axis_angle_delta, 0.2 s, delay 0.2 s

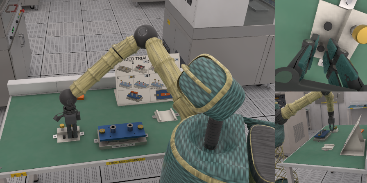R 719 -348 34, 0 1 -100, 41 -91 -1, 21. Base. Camera 140 754 1122, 17 -81 -56, -97 -23 3

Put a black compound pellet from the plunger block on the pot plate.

position: -0.1 0.0 0.0; gripper: 0.0
base: 0.0 0.0 0.0
